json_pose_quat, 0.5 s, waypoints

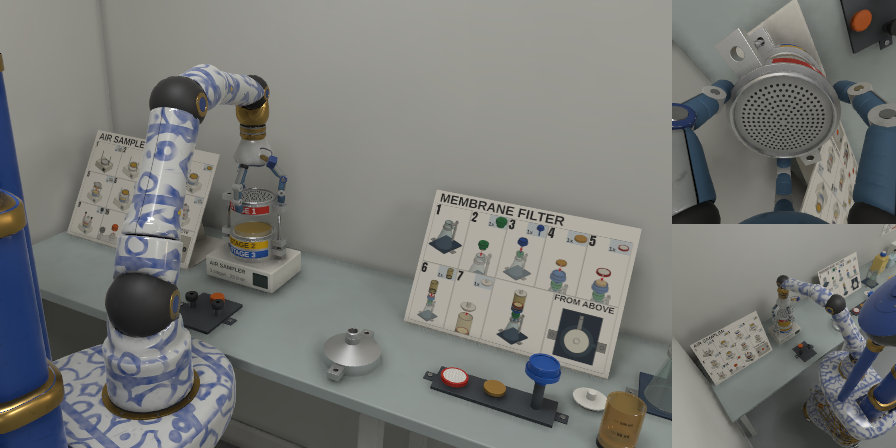R 527 240 203, 1 0 -100, -69 72 0, 108, tips 0 -62 147, 53 31 147, -54 31 147. Base. Camera -411 -763 724, 72 58 -39, 64 -77 4
{"arm": {"position": [0.527, 0.240, 0.203], "rotation": [0.004, -0.373, 0.928, 0.000], "gripper": 0.108, "thumb": [0.000, -0.062, 0.147], "index": [0.053, 0.031, 0.147], "middle": [-0.054, 0.031, 0.147]}, "base": [0.000, 0.000, 0.000]}

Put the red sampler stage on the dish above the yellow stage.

{"arm": {"position": [0.524, 0.240, 0.192], "gripper": 0.093, "thumb": [0.000, -0.039, 0.146], "index": [0.022, 0.014, 0.144], "middle": [-0.024, 0.013, 0.144]}}
